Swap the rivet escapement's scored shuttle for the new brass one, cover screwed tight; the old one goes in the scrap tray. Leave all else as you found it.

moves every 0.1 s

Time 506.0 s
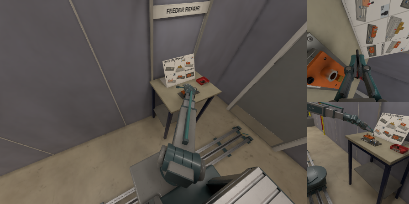C550 R583683463508550586501413550003e571649390

hold
R500504500
R500507500
R500509500
R500508501
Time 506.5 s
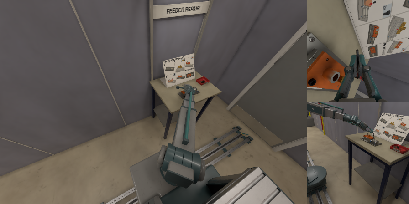C550 R583685463508550586501413550003e571651390

R500506502
R499504503
R497502501
R496502500
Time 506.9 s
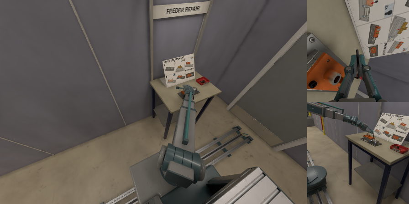C550 R583686463509550586501413550003e571652391

R497502498
R499502496
R501501497
R503502499
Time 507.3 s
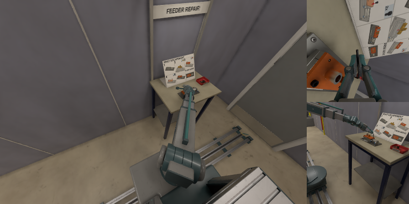C550 R583686462508549587500413549003e570652390

R503502501
R501502503
R500502504500503501500
R499501503500505500500
